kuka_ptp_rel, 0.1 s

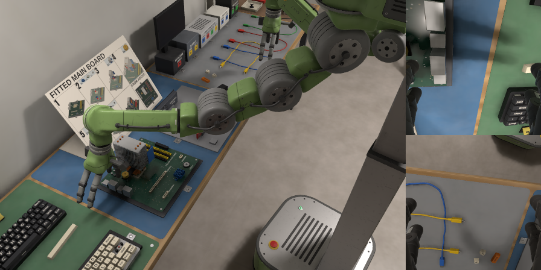R joints 5 -19 79 56 113 156 -3, 480 -234 159, 0 0 -100, -34 94 0, 126, tips 18 -74 147, 18 74 147, -18 74 147, -18 -74 147. L joints 41 46 5 43 144 100 34, 542 631 65, 8 20 -98, -28 94 17, 126, tips 18 74 147, 18 -71 147, -18 -74 146, -18 74 147. Torso joints 742. Base. Camera -146 958 930, 46 -56 -69, -78 -63 -2

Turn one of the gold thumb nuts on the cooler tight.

R: PTP_REL {A1 0.01, A2 -0.13, A3 0.09, A4 0.07, A5 -0.02, A6 0.02, A7 -0.03}
L: PTP_REL {A1 0.66, A2 -3.25, A3 1.97, A4 3.08, A5 -0.90, A6 2.33, A7 -1.89}
SET_base({forward 0.5, left 0.0, turn_left -0.01})
